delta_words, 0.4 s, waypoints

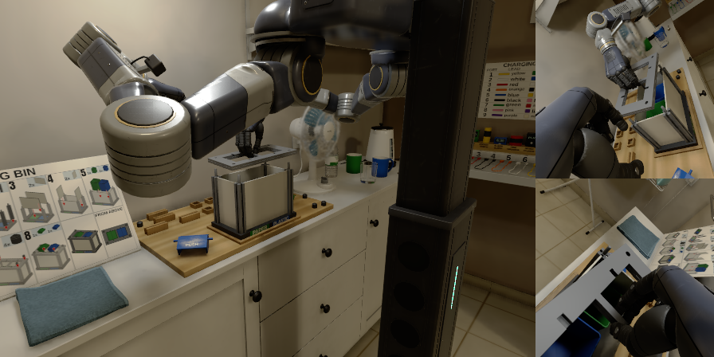R -53 202 1010, 0 100 0, -62 0 -79, 4, tips 17 38 124, 22 58 125, 7 54 126, -13 51 122, -15 29 92. L -201 95 730, 15 95 27, -44 31 -85, 25, tips 15 -19 124, 15 -74 125, 6 -43 74, -10 -40 66, -21 -39 59. Base. Camera 449, -1 27 96, 100 2 0

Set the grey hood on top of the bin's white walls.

R right 2 near 24 ccw 15 close 4t502530485i498483493m498487493r500500500l500500500 L right 0 close 1t500500500i500500500m500500500r500500500l500500500 B500500500
